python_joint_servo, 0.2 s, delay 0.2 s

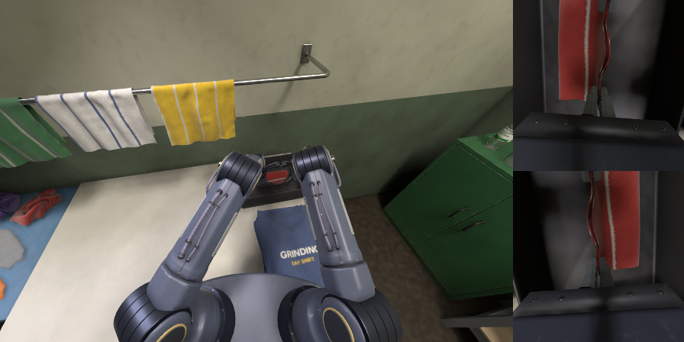R joints -15 75 -46 62 53 51 -136, 648 -173 851, 15 26 -95, 96 19 21, 4. L joints -36 79 -35 65 36 34 -82, 622 -38 853, 25 -18 -95, -96 -19 -21, 4. Torso joints 592. Base. Head 0 49. Camera 53 -1 1603, 66 0 -75, 0 -100 0
right.servo_j([-0.268, 1.313, -0.799, 1.087, 0.924, 0.895, -2.370])
right.gripper.move(0.004)
left.servo_j([-0.626, 1.382, -0.618, 1.143, 0.633, 0.600, -1.424])
left.gripper.move(0.004)
torso.move(0.592)
base.move(0.000, 0.000, 0.000)
head.move(-0.001, 0.851)

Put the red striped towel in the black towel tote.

right.servo_j([-0.268, 1.313, -0.800, 1.086, 0.924, 0.897, -2.368])
right.gripper.move(0.030)
left.servo_j([-0.626, 1.382, -0.619, 1.141, 0.633, 0.602, -1.422])
left.gripper.move(0.030)
head.move(0.001, 0.851)
